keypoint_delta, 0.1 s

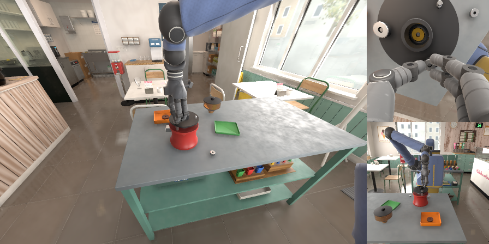R -32 307 481, 0 100 0, 52 0 -85, 6, tips 0 -15 176, 15 13 178, -15 14 177. Camera 1335, 0 57 82, 100 0 0

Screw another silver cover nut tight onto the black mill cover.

R501502500511501497489501502t500503499i500498499m500497500
